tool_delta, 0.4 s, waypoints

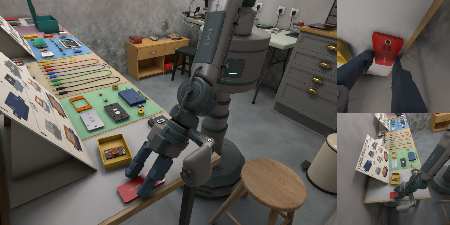R -38 427 308, -47 77 -44, 59 -9 -80, 49. Base. Camera 1249, 3 56 83, 100 -5 0

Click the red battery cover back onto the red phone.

R501501502499500501489 B500500500
